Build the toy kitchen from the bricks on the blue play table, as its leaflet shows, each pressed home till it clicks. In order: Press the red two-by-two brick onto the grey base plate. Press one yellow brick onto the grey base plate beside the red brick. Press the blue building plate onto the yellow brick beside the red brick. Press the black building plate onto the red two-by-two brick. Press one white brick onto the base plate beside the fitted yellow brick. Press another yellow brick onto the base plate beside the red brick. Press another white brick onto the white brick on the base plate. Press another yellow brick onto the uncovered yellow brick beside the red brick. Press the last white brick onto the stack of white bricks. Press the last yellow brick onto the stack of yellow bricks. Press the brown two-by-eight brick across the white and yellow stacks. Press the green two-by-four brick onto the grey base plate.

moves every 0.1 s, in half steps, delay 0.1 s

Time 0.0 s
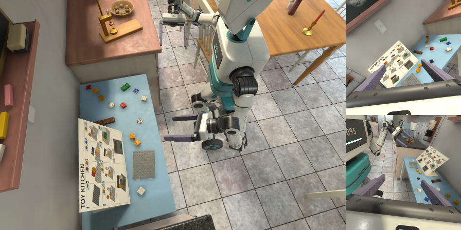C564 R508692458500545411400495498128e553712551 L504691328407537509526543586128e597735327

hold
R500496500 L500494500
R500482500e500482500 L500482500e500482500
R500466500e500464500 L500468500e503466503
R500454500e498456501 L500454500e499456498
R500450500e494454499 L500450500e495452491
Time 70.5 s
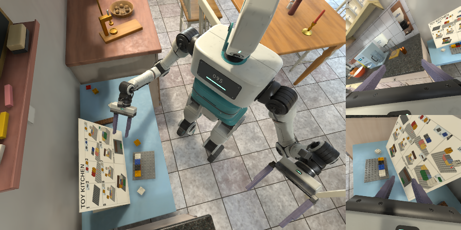C564 R435741340480571432404500529060e492720441 L583670249428537441457543579128e649714313

R451486593500516500500
R451488593500516500500e512486547
R451490596501516502500e517488543
R452492597501516502500e515488542
R452500597500516500500e516488536
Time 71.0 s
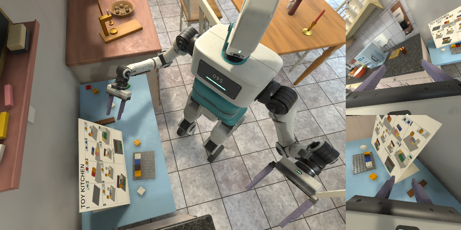C564 R422738366469570436410500543060e496716456 L583670249428537441457543579128e649714313

R453512594502518499500e521492529
R455530590502522499500
R458548582500524500500
R467566565501524502500
R477578544501522502500
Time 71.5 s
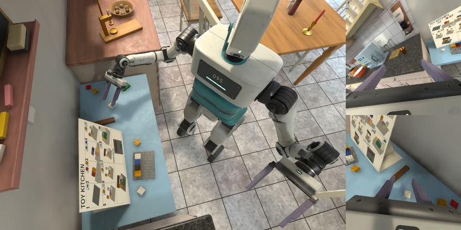C564 R410743392458571443419501559060e503715463 L583670249428537441457543579128e650714313

R486570524500518500500
R493552511500512500500
R498530501
R500518500
hold
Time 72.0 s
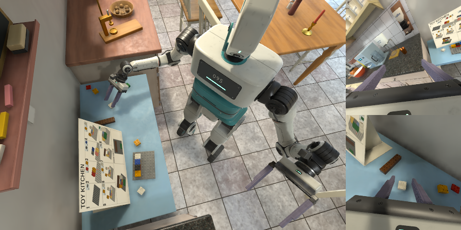C564 R406759398451570449428500569060e509718460 L583670249428537441457543579128e650714313

R500502500
hold
hold
R502514499500502500500
R500526497e509510485
R500530497
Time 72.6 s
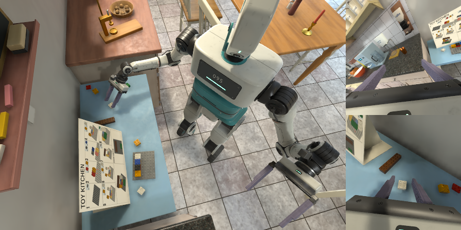C564 R406760398451570449428500569060e510719460 L583670249428537441457543579128e650714313

R500526500
R501516502
hold
hold
R500500500500500500460
R500500500500500500460
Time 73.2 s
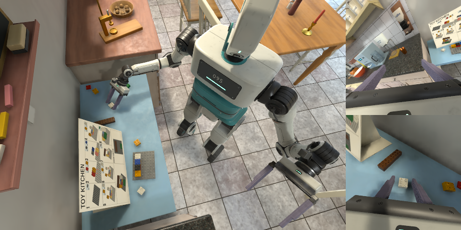C564 R406766398450570449429500570060e511720458 L583670249428537441457543579128e650714313

R500500500500500500460
R500500500500500500460
R500500500500500500463
hold
hold
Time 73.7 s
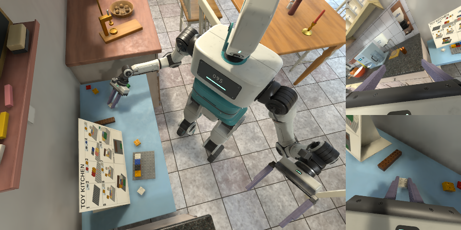C564 R406766398450570449429500570030e511720458 L583670249428537441457543579128e650714313

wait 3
R500488500
R503470497500496500500
R510444487502486499500
R519426472500476500500
R533428448500470500500
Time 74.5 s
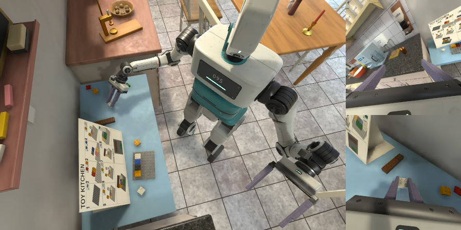C564 R408757396454571446424500565030e509718460 L583670249428537441457543579128e650714313

R545442425500470500500
R552460412500472500500e476500486
R557476408499474498500e483508475
R557490405499478498500
R559500404500480500500
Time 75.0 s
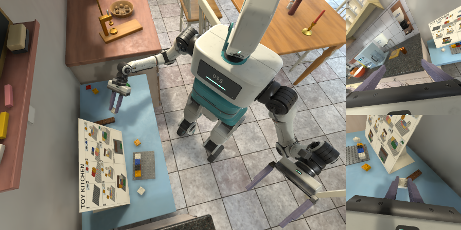C564 R420746377468571437411500545030e502716460 L583670249428537441457543579128e650714313

R559504404500480500500
R560504406497478500500
R559504407497478500500e488514453
R559506407500478500500e487516446
R559506407500480500500e489514442
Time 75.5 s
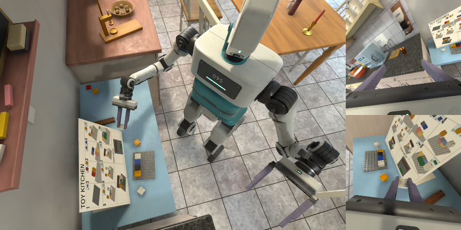C564 R437747348482571431403500525030e498719450 L583670249428537441457543579128e650714313

R559508407500484500500
R559510407500484500500
R557512408500482500500
R555518412499478498500e494506435
R551524420499476498500e497502438
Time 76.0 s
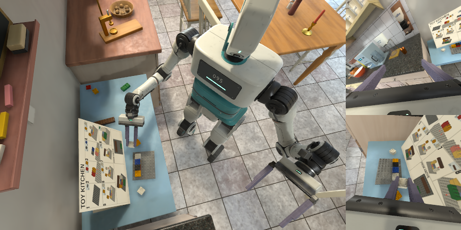C564 R453750322495571430400500507030e495722433 L583670249428537441457543579128e650714313

R537532444500478500500
R520536471498482501500
R508528491499488498500
R502516499500496500500
R501508502
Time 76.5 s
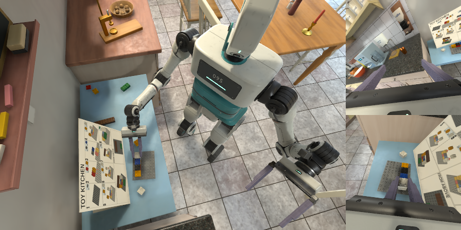C564 R460757312507571430400500491030e493722423 L583670249428537441457543579128e649714314

hold
hold
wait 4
R497502500
R497504497500502500500
hold
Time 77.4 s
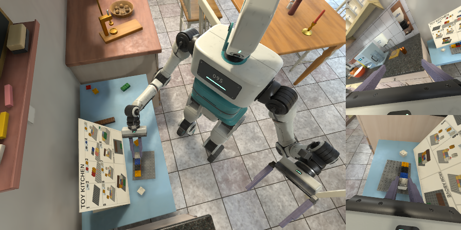C564 R460758312506571430400500491030e493722423 L583670249428537441457543579128e649714314

R500502497
R499502498
R499504498
R500508500
R500512500
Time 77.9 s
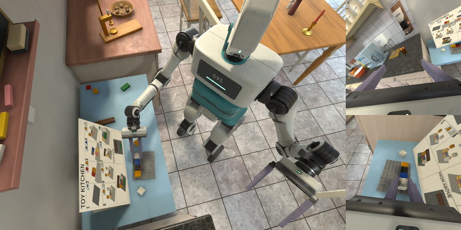C564 R460759311505571429400500492030e493722423 L583670249428537441457543579128e649714314

R501518502503500500500
R501524502
R501520502504500499500
hold
hold
